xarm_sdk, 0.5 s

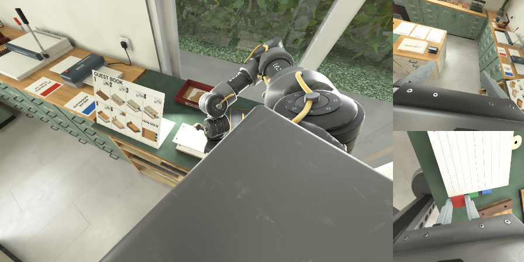R 279 -342 86, 0 0 -100, 37 -93 0, 29. L 399 563 626, 79 26 -56, 31 -95 0, 110. Base. Head -46 56. Camera 100 -51 755, 39 -40 -83, -72 -69 0
right.set_servo_cartesian([279.4, -342.5, 86.3, -179.9, -0.1, 21.6])
right.set_gripper_position(226)
left.set_servo_cartesian([398.6, 563.1, 625.7, -179.6, -56.0, 17.6])
left.set_gripper_position(850)
base.move(0.0, 0.0, 0.0)
head.move(-46.2, 56.0)

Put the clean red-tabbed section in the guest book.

right.set_servo_cartesian([269.6, -347.1, 77.9, -179.9, -0.1, 22.1])
right.set_gripper_position(4)
left.set_servo_cartesian([398.3, 562.7, 625.9, -179.6, -56.0, 17.6])
base.move(0.2, 0.0, 0.0)
head.move(-46.1, 55.9)
